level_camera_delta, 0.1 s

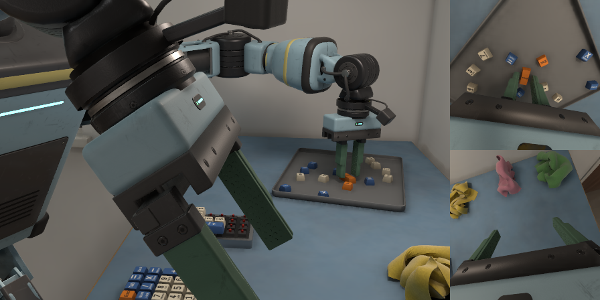R 26 153 261, 56 83 -9, -15 -1 -99, 110. L 262 335 983, 0 100 0, -94 0 -33, 25. Base. Camera 363, 0 28 96, 100 -1 0

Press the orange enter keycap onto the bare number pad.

R500500500 L500507500501501499500 B500500500
